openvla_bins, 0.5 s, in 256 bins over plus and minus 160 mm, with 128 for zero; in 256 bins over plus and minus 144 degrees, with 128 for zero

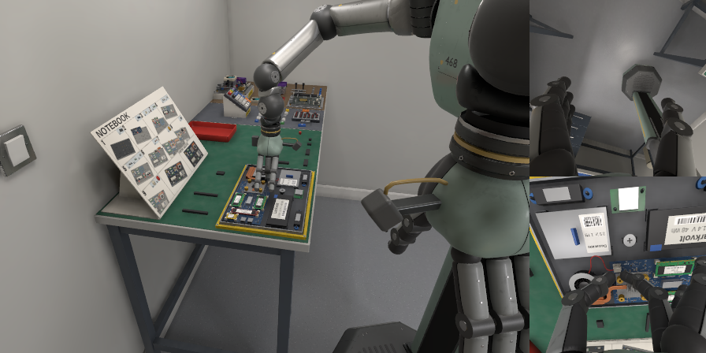R 17 -6 1087, -1 86 52, -19 51 -84, 5, tips 0 -12 145, 23 102 129, 0 11 147, -23 95 135. L 164 113 317, 0 86 52, -16 -51 84, 126, tips 0 76 145, 23 -74 147, 0 -74 147, -23 -74 147. Base. Camera 620, 0 -85 -52

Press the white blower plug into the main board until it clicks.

128 133 132 128 128 128 0 128 131 129 128 128 128 128 123 128 128 130 126 128 128 128 128 128 128 255 128 128 128 128 128 128 128 128 128 128 128 128 128 128 128
